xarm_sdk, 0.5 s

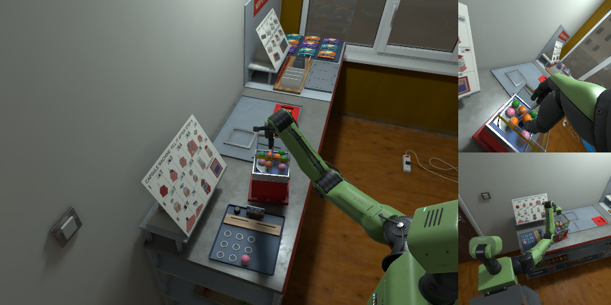R 540 -578 350, 1 -7 -100, 35 -93 7, 46, tips 15 16 125, 24 78 126, 6 77 126, -10 40 66. Base. Camera 335 426 1210, 26 -69 -67, -94 -34 -2
arm.set_servo_cartesian([539.7, -577.7, 349.7, 176.2, 1.1, 20.5])
arm.set_gripper_position(412)
arm.move_thumb(14.9, 16.0, 124.6)
arm.move_index(23.5, 77.5, 125.9)
arm.move_middle(5.8, 77.5, 125.5)
arm.move_ring(-10.0, 39.9, 65.6)
base.move(0.0, 0.0, 0.0)

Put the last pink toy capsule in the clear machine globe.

arm.set_servo_cartesian([545.5, -475.1, 292.1, 175.0, -0.8, 25.7])
arm.set_gripper_position(409)
arm.move_thumb(15.1, 16.2, 124.6)
arm.move_index(23.5, 77.4, 125.9)
arm.move_middle(5.7, 77.0, 125.5)
arm.move_ring(-10.0, 40.0, 65.5)
